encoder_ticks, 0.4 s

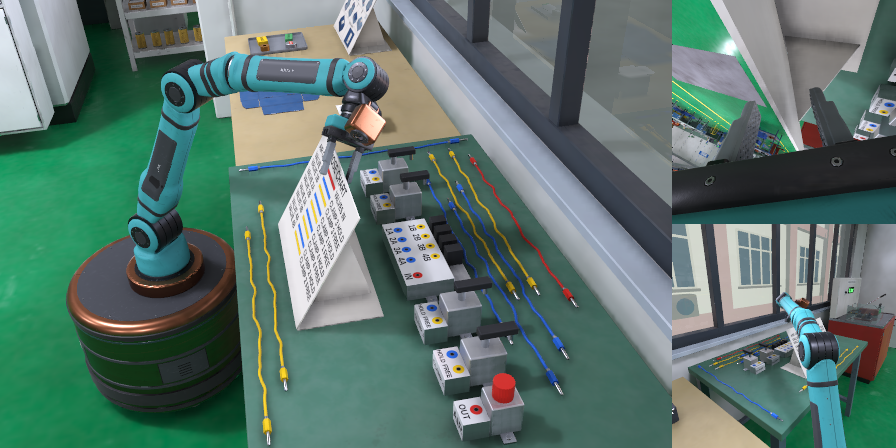R joints 10 22 62 -42 95 39, 833 -284 247, -13 -65 -75, 75 42 -50, 50. Base. Camera 1336 -1521 1001, -32 77 -55, 94 34 -7
2159,2303,2756,1572,3129,2489,50,0,0,2048

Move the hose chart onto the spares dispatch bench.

2162,2298,2769,1574,3122,2494,50,0,0,2048
